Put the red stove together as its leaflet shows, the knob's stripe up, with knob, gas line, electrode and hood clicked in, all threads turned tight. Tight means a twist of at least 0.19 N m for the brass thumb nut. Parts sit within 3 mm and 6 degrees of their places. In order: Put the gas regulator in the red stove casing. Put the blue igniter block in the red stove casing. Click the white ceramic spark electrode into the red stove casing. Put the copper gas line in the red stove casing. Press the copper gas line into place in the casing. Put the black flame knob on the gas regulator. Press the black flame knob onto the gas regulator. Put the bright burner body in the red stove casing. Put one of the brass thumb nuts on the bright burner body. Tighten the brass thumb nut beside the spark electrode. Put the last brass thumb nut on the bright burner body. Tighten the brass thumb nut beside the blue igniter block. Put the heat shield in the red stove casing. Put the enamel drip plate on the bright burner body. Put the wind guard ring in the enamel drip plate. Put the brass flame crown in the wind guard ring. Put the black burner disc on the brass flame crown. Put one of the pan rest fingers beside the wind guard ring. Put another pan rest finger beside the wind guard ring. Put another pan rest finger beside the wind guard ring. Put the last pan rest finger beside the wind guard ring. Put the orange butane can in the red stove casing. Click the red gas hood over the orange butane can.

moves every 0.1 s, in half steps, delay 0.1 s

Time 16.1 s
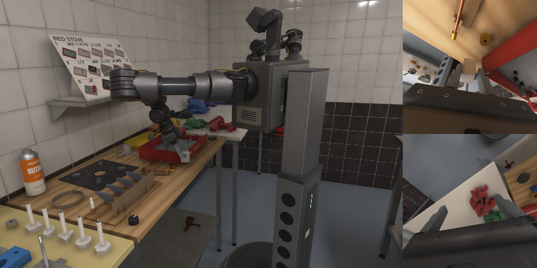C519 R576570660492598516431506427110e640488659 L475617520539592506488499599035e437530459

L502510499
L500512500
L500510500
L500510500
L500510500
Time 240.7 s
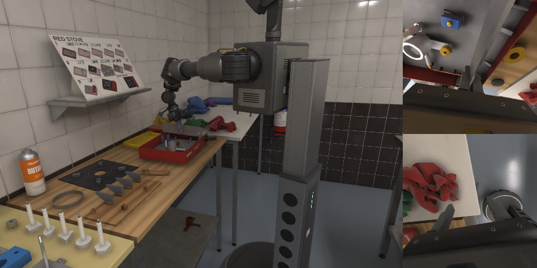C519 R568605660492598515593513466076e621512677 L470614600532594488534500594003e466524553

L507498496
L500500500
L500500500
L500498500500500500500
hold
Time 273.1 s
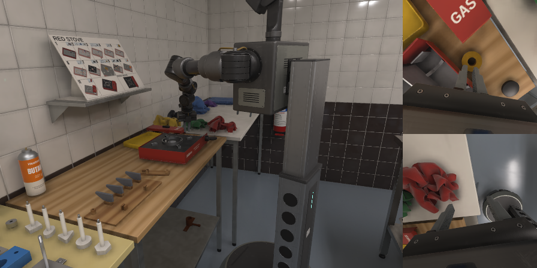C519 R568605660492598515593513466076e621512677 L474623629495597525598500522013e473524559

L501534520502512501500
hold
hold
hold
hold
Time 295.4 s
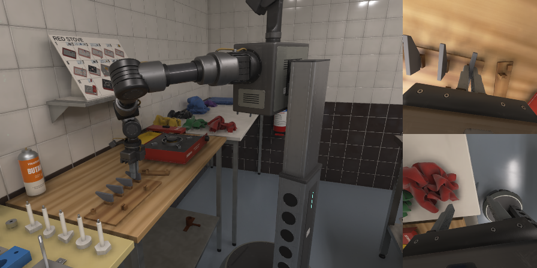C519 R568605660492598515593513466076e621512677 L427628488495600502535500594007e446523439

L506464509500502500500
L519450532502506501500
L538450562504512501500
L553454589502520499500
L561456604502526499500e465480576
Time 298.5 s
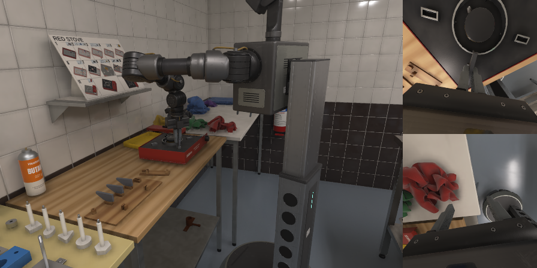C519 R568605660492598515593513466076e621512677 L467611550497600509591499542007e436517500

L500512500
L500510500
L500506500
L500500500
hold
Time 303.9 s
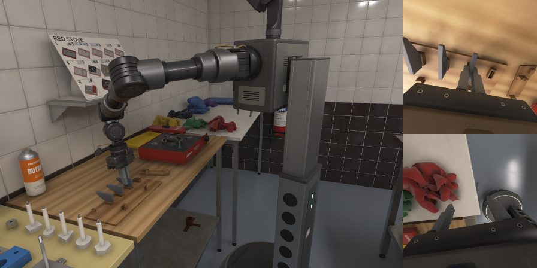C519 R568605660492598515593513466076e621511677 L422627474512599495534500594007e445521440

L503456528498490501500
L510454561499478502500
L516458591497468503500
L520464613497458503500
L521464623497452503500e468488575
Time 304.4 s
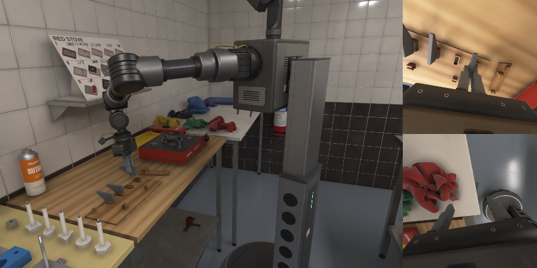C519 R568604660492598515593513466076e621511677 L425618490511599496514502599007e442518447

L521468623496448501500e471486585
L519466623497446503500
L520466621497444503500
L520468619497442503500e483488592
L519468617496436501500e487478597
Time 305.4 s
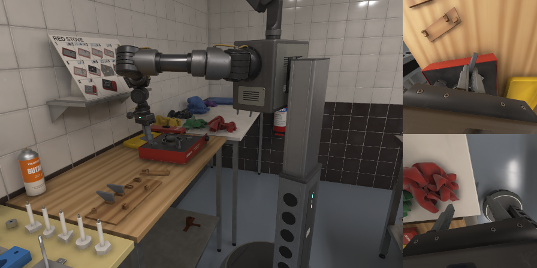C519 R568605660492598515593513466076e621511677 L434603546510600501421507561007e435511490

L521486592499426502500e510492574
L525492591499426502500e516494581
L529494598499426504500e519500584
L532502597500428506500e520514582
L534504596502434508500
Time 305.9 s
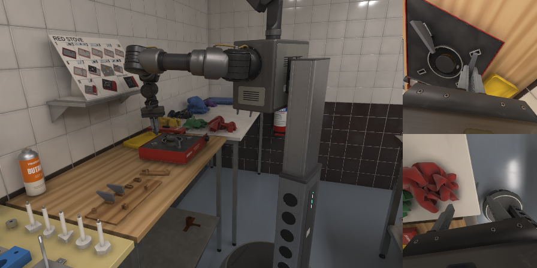C519 R568605660492598515593513466076e621511677 L440601570505600504400505504007e439511510

L535508592504438507500
L533510582506446507500
L529514569505454505500
L522522550503468503500
L515526531502478501500
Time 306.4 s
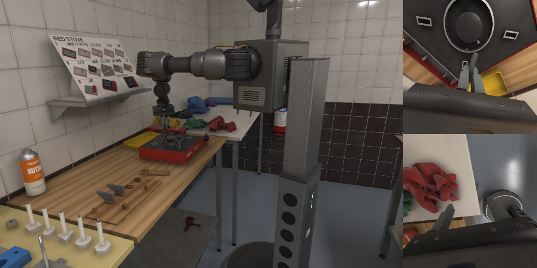C519 R568605660492598515593513466076e621511677 L447605588498600508408501462007e445517526

L506518515
hold
hold
hold
hold
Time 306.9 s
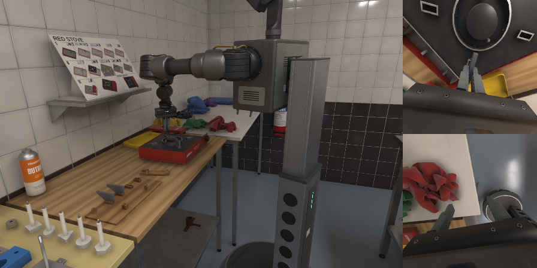C519 R568605660492598515593513466076e621511677 L448607590497600508410501457007e446519528

L502502499499500502500
L501504498
L501508498
L499508498
L500510500
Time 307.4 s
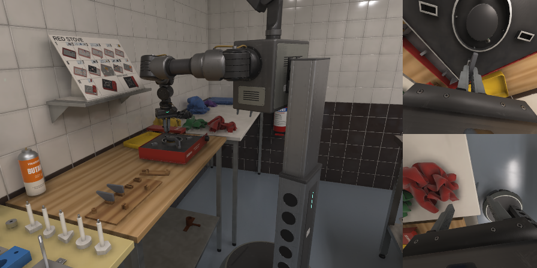C519 R568605660492598515593513466076e621511677 L448608590496600508410500457007e446519528

L500510500
L500510500
L500510500
L502510499
L502510499
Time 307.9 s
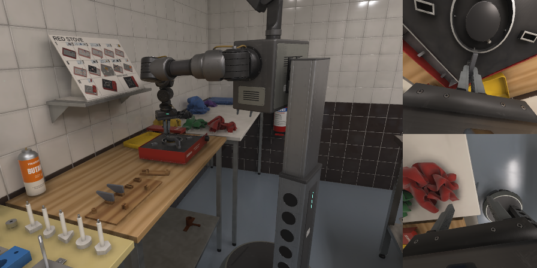C519 R568605660492598515593513466076e621511677 L448611590496600507410500457007e447521529

L500510500
L500510500
L500508500
hold
L500500500
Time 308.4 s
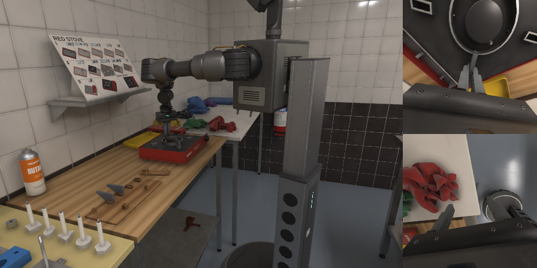C519 R568605660492598515593513466076e621511677 L448613590496600508410499457007e447523529

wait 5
L499500498500500500519
hold
hold
hold
hold
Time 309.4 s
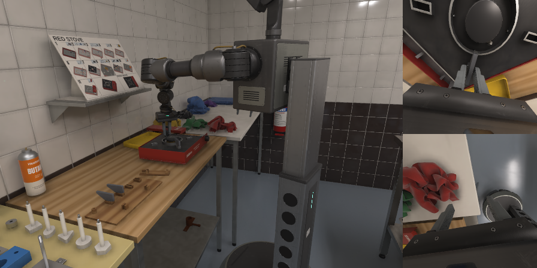C519 R568605660492598515593513466076e621511677 L448613590496600508410500457026e447523529

hold
L500492500
L502468499
L498446492500506500500
L486434471498524499500e484434473
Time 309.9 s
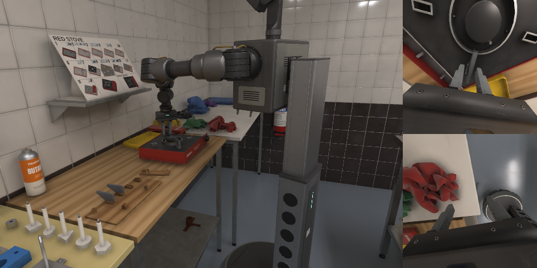C519 R568605660492598515593513466076e621511677 L448609590496600508409500457026e446519528

L473440445495546497500e477432452
L463454425495562495500e475438438
L461472411494568493500
L459480403496572493500
L462488396498572492500
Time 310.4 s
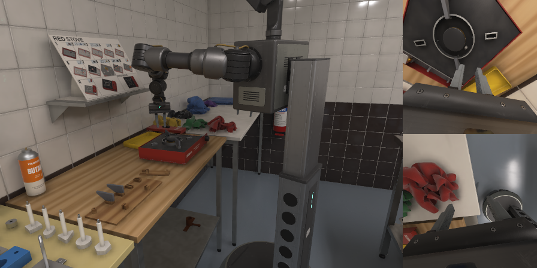C519 R568605660492598515593513466076e621511677 L441598574502600505400502500026e440506512

L463496388498572494500
L466504383499572496500
L471510377501570498500
L471516371501568498500
L474522366503566497500
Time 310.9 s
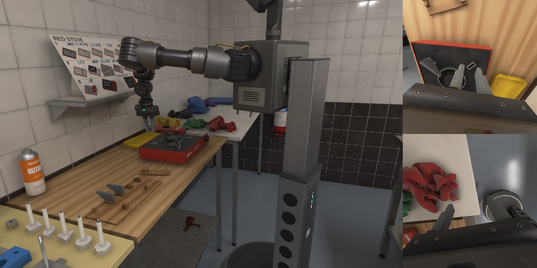C519 R568605660492598515593513466076e621511677 L433598546507600502419505558026e436504487

L475524370503564497500
L478526371503560497500
L478528373502558499500
L479530375502554499500
L480528379502552499500
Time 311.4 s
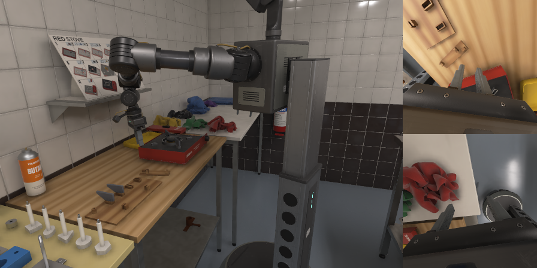C519 R568605660492598515593513466076e621511677 L427605514510600500458504591026e438507461

L478528382501552498500e523528415
L479528383501550498500
L479530383503550497500
L480528387504548499500
L482528395504544499500e529524440
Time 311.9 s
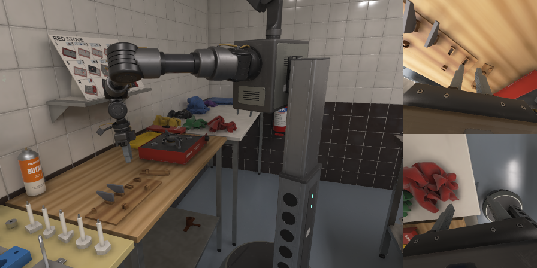C519 R568605660492598515593513466076e621511677 L421612485511599498500502600026e444513442

L485526405502540499500
L486524417501534498500
L487522431502530499500
L490524447500522500500e510516483
L494522462500516500500
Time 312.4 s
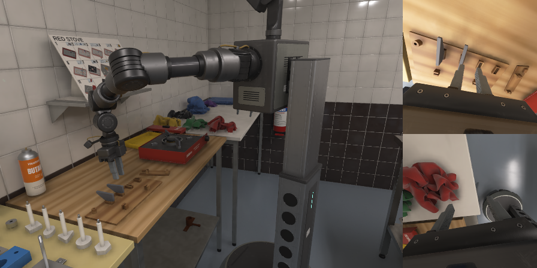C519 R568604660492598515593513466076e621511677 L418618464512599497530500595026e449517433

L497514480
hold
hold
hold
hold
L501518504
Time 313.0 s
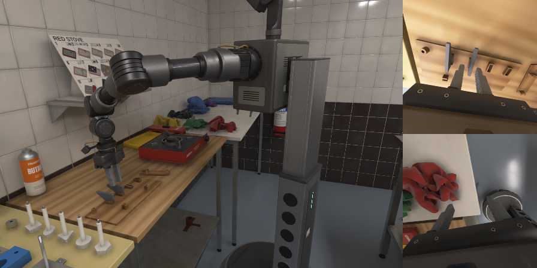C519 R568605660492598515593513466076e621511677 L417620461512599496534500594026e449518432

L502534506498500499500
L501540504
L501530504
L501516502
L502506499
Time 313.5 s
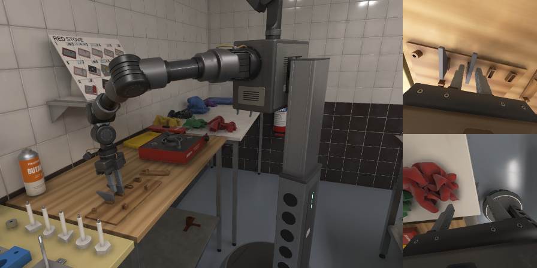C519 R568605660492598515593513466076e621511677 L417628462513599495534500594026e447521436

hold
hold
hold
L500500500500500500474
hold
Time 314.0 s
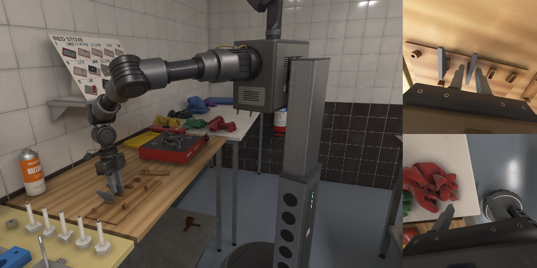C519 R568605660492598515593513466076e621511677 L417628461512599495534500594026e447521436

hold
hold
hold
hold
L501488504
L505468509500498500500
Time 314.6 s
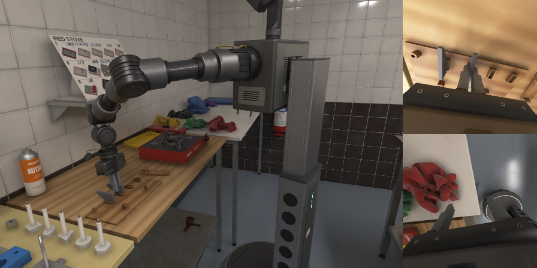C519 R568605660492598515593513466076e621511677 L417627462512599495534500594007e447521436

L516454529500494500500
L532454558500490500500
L548460584501486502500
L557462603501482502500
L561460610500480500500
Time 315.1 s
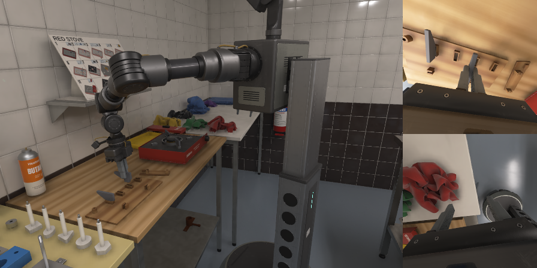C519 R568605660492598515593513466076e621511677 L426617476511599496525501597007e447518436

L561460612500480500500e474480549
L561458612500478500500
L560456614501478502500
L560454614500478500500
L558454613500478500500
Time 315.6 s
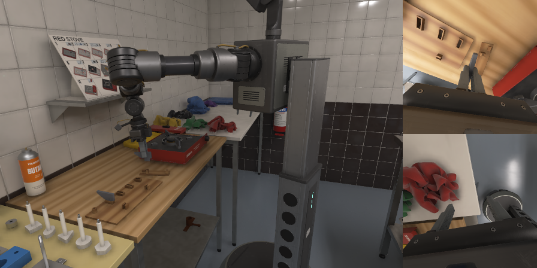C519 R568605660492598515593513466076e621511677 L440607504510599498507501600007e440513451

L556454613500478500500e473476592
L556454615501478502500e477458608
L558458615500478500500e484454616
L558464615500476500500e491462620
L559476619502476499500e498480623
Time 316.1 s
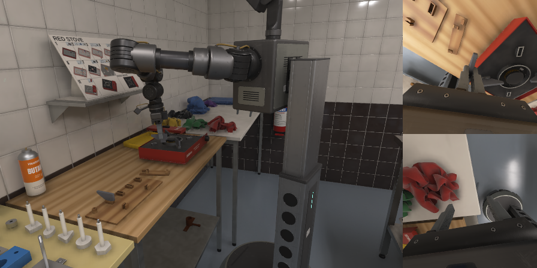C519 R568605660492598515593513466076e621511677 L454597532510600500488501599007e436505477

L558486621502476501500
L559500619502476501500
L561512616500476500500
L558520613500478500500
L553526604500480500500e531520614
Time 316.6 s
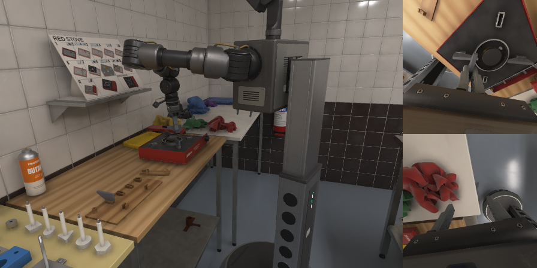C519 R568605660492598515593513466076e621511677 L469597561509600502469501595007e439506508

L547528591502482501500
L541530576502484501500
L530534558502488501500
L519536540
L510530520502496499500
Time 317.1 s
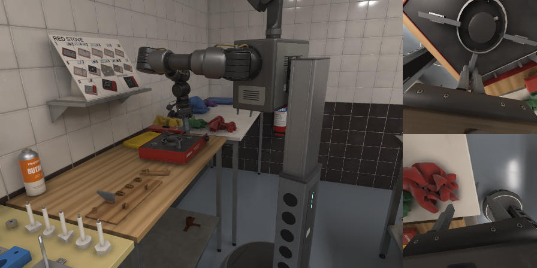C519 R568605660492598515593513466076e621511677 L478605578508600503458500591007e446513527

L504516507
hold
hold
hold
hold
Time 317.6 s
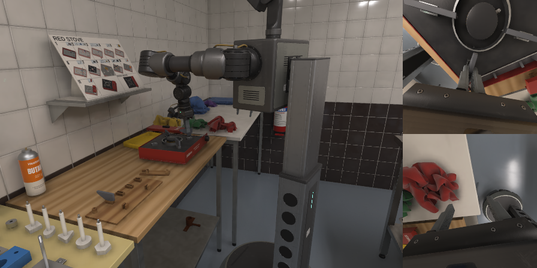C519 R568605660492598515593513466076e621511677 L478607579508600504457500590007e446515527

L499502498498502501500
L501504498
L501508498
L501510498
L500510500
L500510500
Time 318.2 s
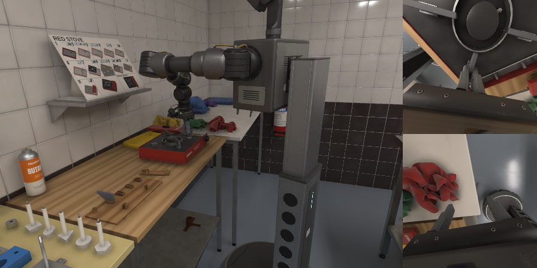C519 R568605660492598515593513466076e621511677 L479609579508600503458500591007e446516528

L500510500
L500512500
L500500500
hold
hold
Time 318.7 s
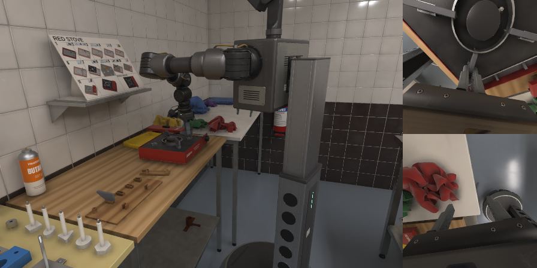C519 R568605660492598515593513466076e621511677 L479610579508600503458500591007e446517528

hold
hold
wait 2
L499500498
hold
L499500496
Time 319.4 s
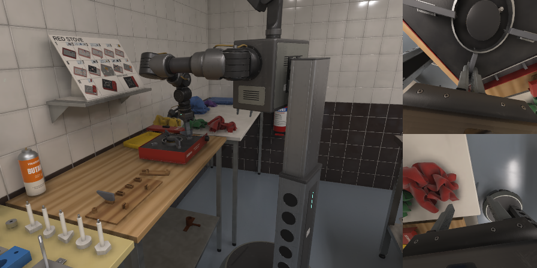C519 R568605660492598515593513466076e621511677 L479610579508600503458500591007e446517528

L498502494
hold
L498502499
L497500503
L497502505
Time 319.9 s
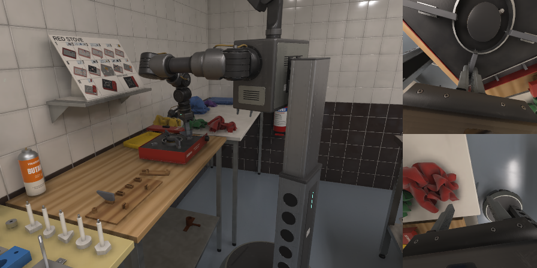C519 R568605660492598515593513466076e621511677 L478610579508600503458500591007e446517527

L500502506
L504502505
L507500502
L506498500
L505500496
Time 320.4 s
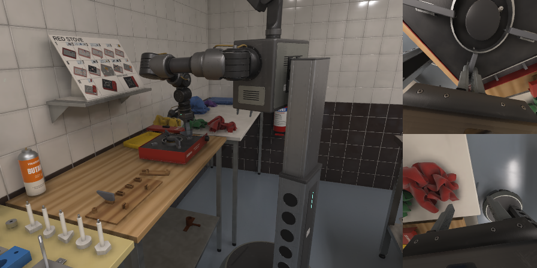C519 R568605660492598515593513466076e621511677 L479610579508600503458500591007e446517528

L505502495
L502502493
L502502491
L498502492
L496502493
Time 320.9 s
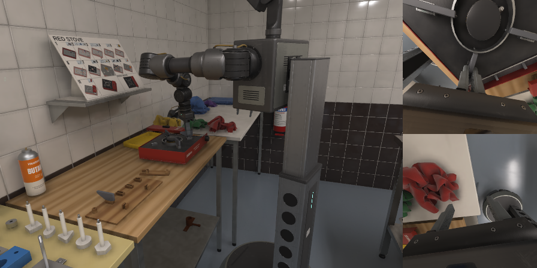C519 R568605660492598515593513466076e621511677 L479610579507600504458499591007e446517527

L499502496
L502502499
hold
L502500499
hold
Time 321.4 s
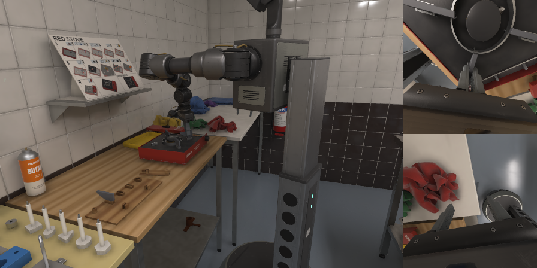C519 R568605660492598515593513466076e621511677 L479611579508600504458500591007e446518528

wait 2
L502502499
L502504499
L502508499
L502508499
L500510500
L502508499
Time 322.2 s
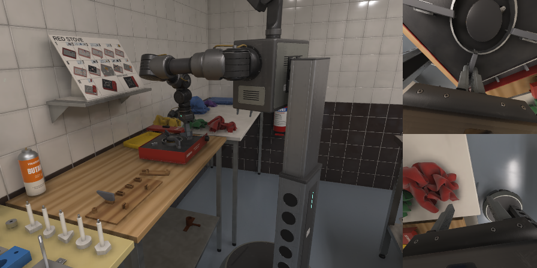C519 R568605660492598515593513466076e621511677 L479612579508600503458500591007e446519528

hold
L500500500
hold
hold
hold
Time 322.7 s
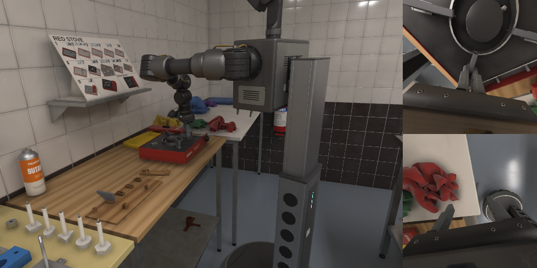C519 R568605660492598515593513466076e621511677 L479613579508600503458500591007e446519528

hold
hold
L502500499500500500519
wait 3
L499494498
L498472499
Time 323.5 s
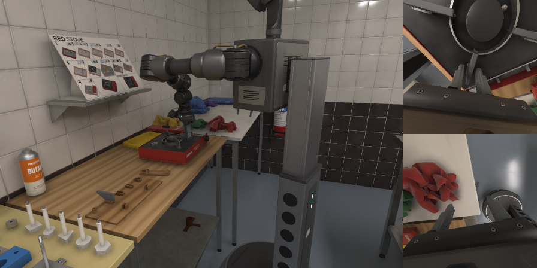C519 R568605660492598515593513466076e621511677 L479613579508600503458500591026e446519528

L494448493500496500500
L476438465498480499500
L458444430495462497500
L439458398493444496500e462456398
L433474383490436494500e465458385
